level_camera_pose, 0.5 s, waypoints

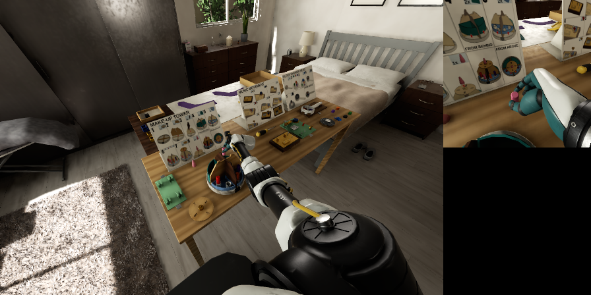R -4 678 707, -57 82 6, 11 0 99, 11, tips 15 28 125, 16 63 126, 6 44 74, -10 41 66, -21 39 60. Base. Head -34 43. Camera 743, -2 69 73, 100 3 0
R499670427443582506511500599011t500500500i500500500m500500500r500500500l500500500 B500500500 E500500

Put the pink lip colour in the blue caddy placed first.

R499670427443582506511500599000t502528489i505470487m500500497r500500497l500500498
